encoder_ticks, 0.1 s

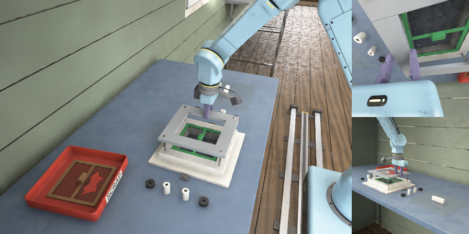R joints 28 33 15 111 -24 45 -17, 511 -139 95, -1 1 -100, 0 100 1, 35. Torso joints 488. Base. Camera 337 546 585, 31 -75 -58, -92 -38 0
2369,2421,2217,3310,1773,2555,1850,35,488,0,0,2048

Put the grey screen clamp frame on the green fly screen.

2369,2425,2216,3311,1774,2548,1852,26,488,0,0,2048
